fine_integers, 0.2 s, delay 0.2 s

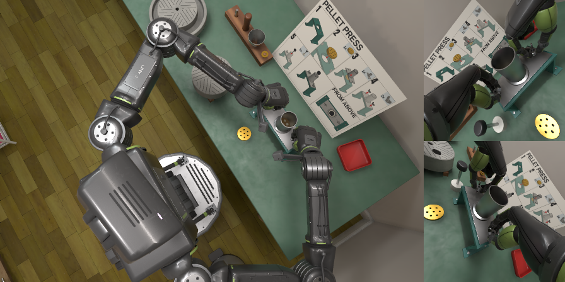R 536 -59 135, 1 0 -100, 68 74 1, 9, tips 16 33 124, 24 56 125, 7 58 125, -10 42 56, -22 42 51. L 531 84 141, 2 0 -100, -96 29 -2, 10, tips 15 -34 124, 24 -58 125, 6 -59 125, -10 -42 57, -22 -41 52. Base. Camera 212 -32 1106, 7 12 -99, 86 -52 0
53569,-5889,13481,11385,29171,125,857,1585,3332,12428,2416,5588,12528,665,5791,12497,-1039,4219,5611,-2197,4186,5108,53119,8424,14104,-18646,25041,-189,952,1540,-3363,12396,2357,-5755,12547,617,-5876,12538,-1042,-4197,5697,-2177,-4128,5180,0,0,0

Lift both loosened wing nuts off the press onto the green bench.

53160,-5957,15276,10674,29440,184,0,1638,4499,12058,2309,4992,12323,632,5368,12302,-1060,4231,5609,-2141,4130,5120,49894,9464,15941,-18186,25396,-192,0,1542,-4047,12198,2277,-5380,12426,607,-5388,12359,-1069,-4224,5664,-2128,-4085,5207,-17,10,-1
